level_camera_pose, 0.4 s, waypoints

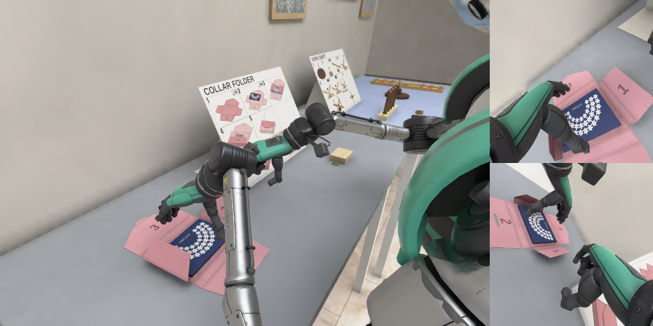R 33 390 654, -22 97 12, -97 -20 -12, 37, tips 15 11 113, 15 83 115, 6 44 74, -10 40 66, -21 39 60. L -105 414 513, -2 100 1, 87 2 -50, 96, tips 16 18 120, 21 -112 121, 4 -112 122, -12 -112 119, -28 -109 99. Base. Camera 1289, 0 46 89, 100 -1 0
R508598413478597512403480488037t500500500i500500500m500500500r500500500l500500500 L474604378498600501587502450096t500500500i500500500m500500500r500500500l500500500 B500500500

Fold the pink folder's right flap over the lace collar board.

R508597413478597512403479487037t499500500i500501500m500500501r500501500 L474603378498600501587502450073t500494503i494506502m502567455r502573451l507572475
